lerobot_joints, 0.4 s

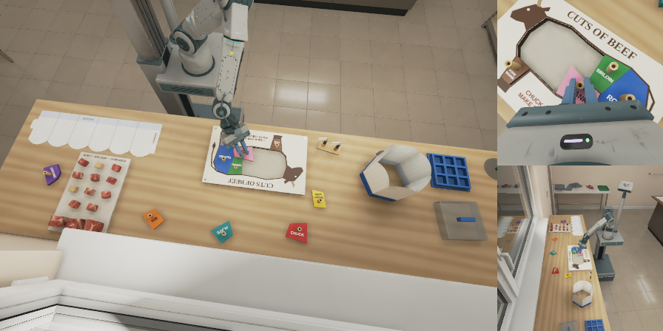R joints 23 39 -46 126 -62 -34 -117, 349 -447 900, 42 -44 -79, -72 -69 0, 14. Torso joints 517. Base. Camera 420 -833 1827, -4 34 -94, 99 13 0
{"j1.pos": 22.7, "j2.pos": 38.6, "j3.pos": -45.7, "j4.pos": 125.9, "j5.pos": -62.2, "j6.pos": -33.9, "j7.pos": -116.8, "grip.pos": 13, "t1.pos": 516.7, "forward.pos": 0.0, "left.pos": 0.0, "turn_left.pos": 0.0}

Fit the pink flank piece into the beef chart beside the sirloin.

{"j1.pos": 22.7, "j2.pos": 38.5, "j3.pos": -45.7, "j4.pos": 125.9, "j5.pos": -62.3, "j6.pos": -33.9, "j7.pos": -116.8, "grip.pos": 37, "t1.pos": 516.8, "forward.pos": 0.0, "left.pos": 0.0, "turn_left.pos": 0.0}
